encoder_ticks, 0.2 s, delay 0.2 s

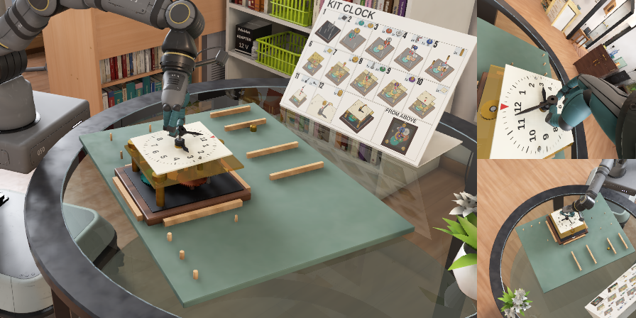R joints 9 39 4 60 -40 76 86, 585 -159 131, 0 0 -100, 11 -99 0, 6, tips 14 26 90, 15 51 91, 5 37 57. Torso joints 229. Base. Camera 1010 -1084 649, -27 83 -49, 95 33 3
2147,2491,2096,2731,1591,2911,3030,6,14,26,90,15,51,91,5,37,57,229,0,0,2048

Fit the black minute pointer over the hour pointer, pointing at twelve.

2146,2496,2093,2754,1588,2886,3045,4,14,28,90,16,50,90,5,37,56,229,0,0,2048
